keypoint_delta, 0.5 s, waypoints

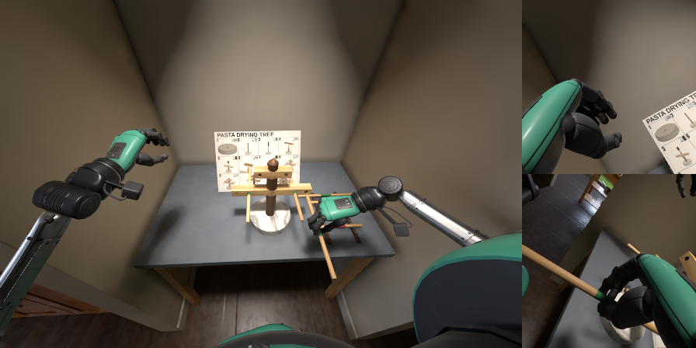R 182 484 284, -25 97 -1, -97 -25 -3, 7, tips 15 36 124, 24 57 125, 6 59 125, -10 43 56, -22 42 51. L -265 271 400, 20 63 75, -3 77 -63, 20, tips 15 -30 125, 21 -64 125, 4 -64 125, -12 -65 122, -28 -67 109. Base. Head -15 40. Camera 673, 0 67 75, 100 -1 0

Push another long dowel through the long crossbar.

R499501524494498502508502503t502510497i499494498m500497498r500500500l500500500 L500500500500504498500497504t500501500i500499500m500500500l500500500 B500500500
